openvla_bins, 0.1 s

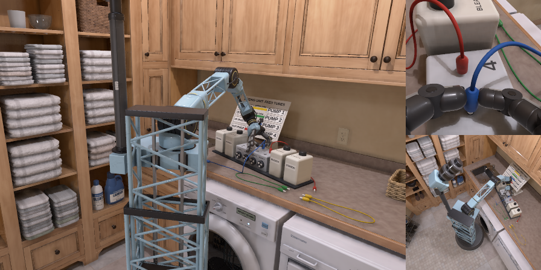R 382 69 1886, 27 76 -59, -93 5 -37, 10, tips 0 -19 157, 30 98 175, 0 14 160, -30 104 173. Base. Camera 1669, 2 -96 -27

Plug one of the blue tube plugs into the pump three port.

128 128 129 128 128 128 0 128 128 128 128 128 128 128 128 128 128 128 128 128 128 128
